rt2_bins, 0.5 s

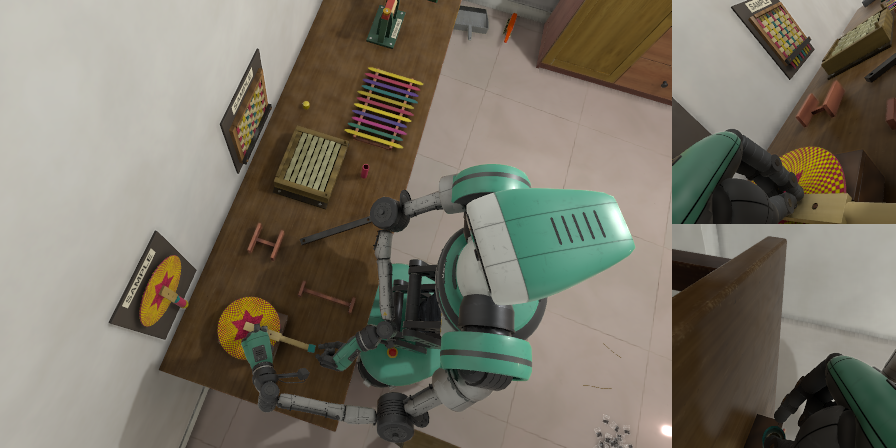R 393 225 54, 85 -12 -52, 16 99 4, 5, tips 15 33 125, 16 61 126, 6 44 74, -10 40 66, -22 39 59. L 574 200 68, 19 -38 -90, -40 81 -43, 0, tips 17 -51 122, 25 -54 126, 6 -48 123, -10 -43 56, -22 -42 51. Base. Camera 406 316 1413, 0 -35 -94, -99 -15 5

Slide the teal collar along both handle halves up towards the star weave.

0 131 127 128 128 128 128 254 128 134 128 129 120 128 128 128 128 128 128 128 128 128 128 128 128 128 128 128 128 255 128 128 128 128 128 128 128 128 128 128 128 128 128 128 128 128 128 128
